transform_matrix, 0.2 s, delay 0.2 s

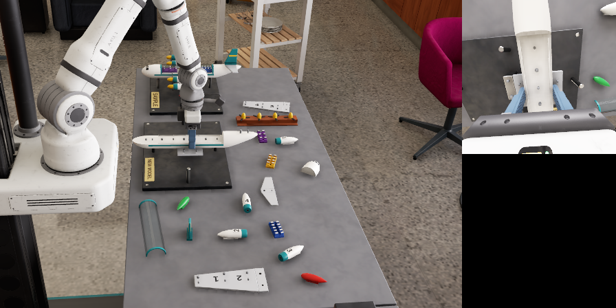R 396 228 107, -1 -1 -100, -1 -100 1, 53. Base. Camera 289 -1293 1073, 13 82 -55, 99 -12 5
matrix: 1.000 -0.009 -0.007 0.396 -0.009 -1.000 -0.007 0.228 -0.007 0.007 -1.000 0.107; gripper: 0.053
base: 0.000 0.000 0.000

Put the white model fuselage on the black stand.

matrix: 1.000 -0.008 -0.005 0.396 -0.008 -1.000 -0.008 0.291 -0.005 0.008 -1.000 0.102; gripper: 0.044
